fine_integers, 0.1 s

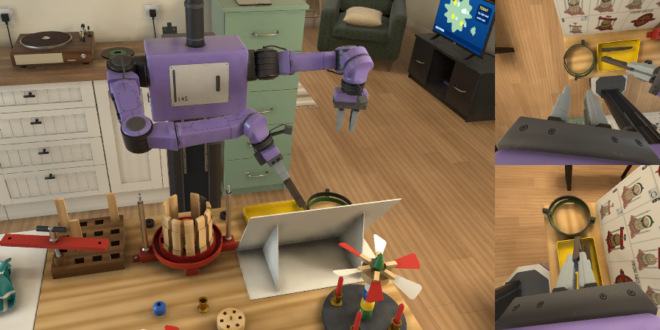R 419 220 175, 18 50 -85, 98 0 21, 11. L 419 409 333, 0 -1 -100, -28 -96 1, 28. Base. Camera 1557 -207 1019, -80 22 -56, 24 97 3
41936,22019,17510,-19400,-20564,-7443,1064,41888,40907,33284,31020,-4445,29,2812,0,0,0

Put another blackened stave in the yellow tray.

41937,21958,16790,-19442,-20498,-7493,0,41875,40908,33279,31023,-4446,28,2811,1,0,1
